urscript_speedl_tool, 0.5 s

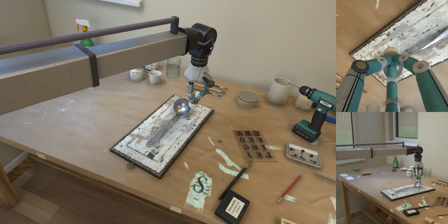R 137 493 757, 3 100 1, -99 2 11, 2, tips 0 -9 147, 7 4 147, -8 5 146. Camera 1439, 4 60 80, 100 -7 0

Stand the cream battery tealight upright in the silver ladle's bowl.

speedl(in_tool([-0.092, 0.080, -0.001, 0.05, -0.06, -0.12]), a=5)
rq_move(255)
set_thumb([0.000, 0.000, 0.000])
set_index([-0.001, 0.002, 0.000])
set_middle([-0.003, 0.000, 0.001])
